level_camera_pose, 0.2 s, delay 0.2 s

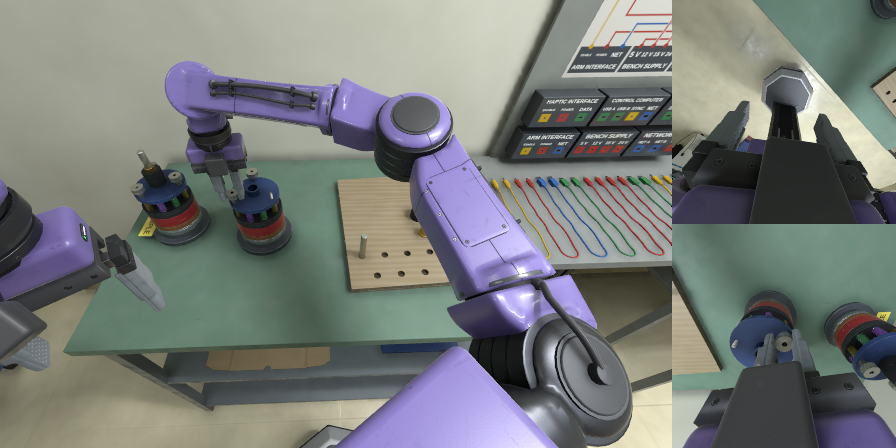R -218 416 456, 0 100 0, -98 0 -19, 25. L -239 285 121, 0 100 0, 82 0 57, 94. Base. Head -34 49. Camera 591, 0 75 66, 100 0 0
R446604364500600500402500481025 L440571280500600500582500557094 B500500500 E500500

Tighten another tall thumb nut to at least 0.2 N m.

R446604364500600500436500577013
